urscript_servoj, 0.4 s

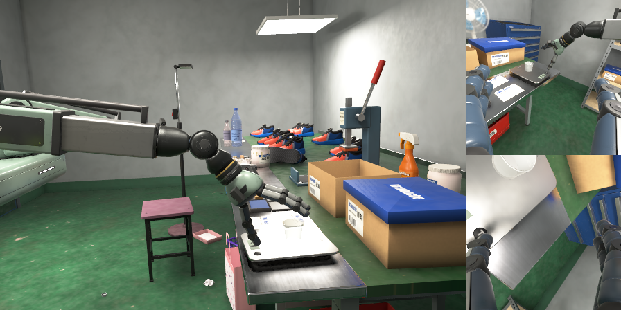R joints -4 81 163 -11 -42 37, 783 -148 102, 65 -8 -76, 67 -42 62, 126, tips 0 -75 146, 12 74 147, -12 74 147. L joints 44 75 56 84 -98 -11, 519 289 236, 57 -82 -7, -82 -57 8, 126, tips 0 75 145, 12 -74 147, -12 -74 147. Torso joints 626. Camera 651 -892 382, 5 99 -16, 100 -5 -4
servoj([-0.0725, 1.4179, 0.163, -0.1971, -0.7260, 0.6427]) # right
rq_move(0) # right
set_thumb([0.000, -0.075, 0.146]) # right
set_index([0.012, 0.074, 0.147]) # right
set_middle([-0.012, 0.074, 0.147]) # right
servoj([0.7678, 1.3101, 0.056, 1.4603, -1.7099, -0.1930]) # left
rq_move(0) # left
set_thumb([0.000, 0.075, 0.145]) # left
set_index([0.012, -0.074, 0.147]) # left
set_middle([-0.012, -0.074, 0.147]) # left
set_torso([0.626])

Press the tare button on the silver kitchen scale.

servoj([-0.0756, 1.3794, 0.172, -0.2083, -0.6873, 0.6586]) # right
